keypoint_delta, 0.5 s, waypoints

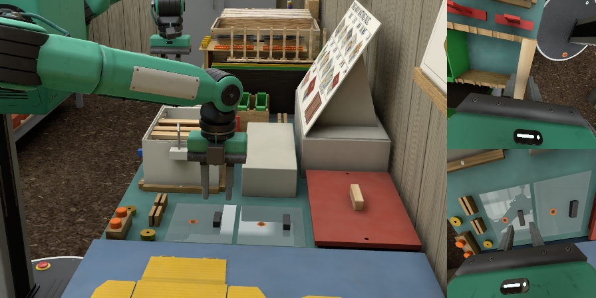R -12 492 1026, -1 100 1, 100 1 -9, 34. L -149 416 1632, 0 100 -1, -100 0 8, 24. Base. Camera 1344, 0 36 93, 100 0 0

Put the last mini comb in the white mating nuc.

R500500500 L516389448508499510492499490 B500500500
